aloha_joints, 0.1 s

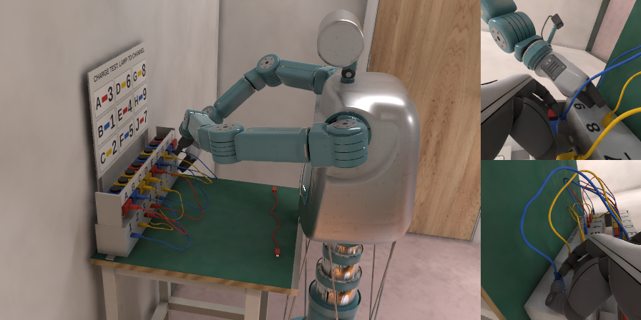R joints 97 40 -132 76 -3 20 40, 593 -222 52, 54 3 -84, -7 100 -1, 4, tips 19 33 107, 19 59 108, 6 46 62. L joints 85 -6 -93 57 69 -33 -31, 593 -166 146, 56 -3 -83, 2 100 -2, 4, tips 18 -33 106, 18 -59 108, 7 -45 62. Torso joints 318. Base. Camera 155 1277 847, 13 -89 -43, -98 -17 5
[1.489, -0.113, -1.630, 0.988, 1.208, -0.584, -0.544, 0.04, 0.018, -0.033, 0.106, 0.018, -0.059, 0.108, 0.007, -0.045, 0.062, 1.696, 0.696, -2.306, 1.318, -0.054, 0.358, 0.702, 0.04, 0.019, 0.033, 0.107, 0.019, 0.059, 0.108, 0.006, 0.046, 0.062, 0.318, 0.000, 0.000, 0.000]

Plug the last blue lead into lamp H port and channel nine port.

[1.482, -0.115, -1.619, 0.971, 1.214, -0.585, -0.569, 0.00, 0.019, -0.042, 0.102, 0.020, -0.050, 0.103, 0.007, -0.045, 0.062, 1.692, 0.687, -2.303, 1.300, -0.052, 0.365, 0.703, 0.00, 0.019, 0.043, 0.102, 0.021, 0.049, 0.102, 0.006, 0.045, 0.063, 0.318, 0.000, 0.000, 0.000]
